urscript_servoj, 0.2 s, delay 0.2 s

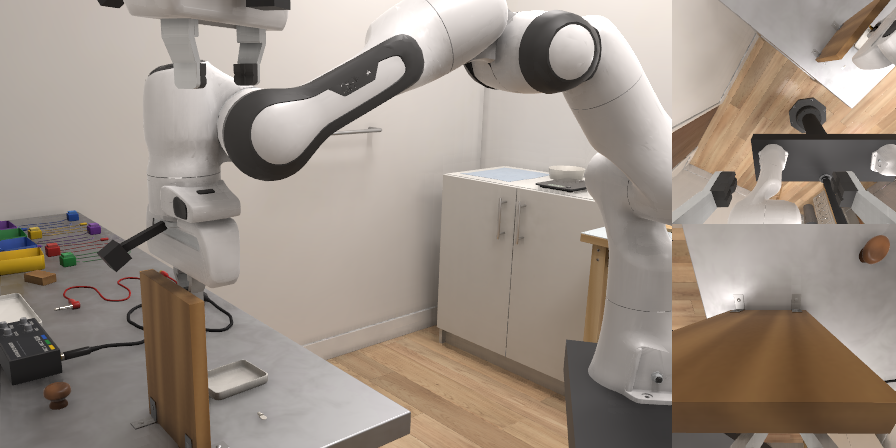R joints 36 38 -1 78 1 65 -19, 651 63 172, -1 0 -100, 81 -59 0, 5. L joints 3 -24 5 117 2 87 7, 481 293 449, 0 0 -100, 0 -100 0, 80. Camera 243 760 452, 29 -93 -23, -96 -29 0
servoj([0.6366, 0.6573, -0.0222, 1.3638, 0.0184, 1.1259, -0.3285]) # right
rq_move(238) # right
servoj([0.0543, -0.4105, 0.0820, 2.0360, 0.0324, 1.5149, 0.1279]) # left
rq_move(0) # left

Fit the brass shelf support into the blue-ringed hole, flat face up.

servoj([0.6373, 0.6690, -0.0207, 1.3429, 0.0183, 1.1332, -0.3277]) # right
rq_move(240) # right
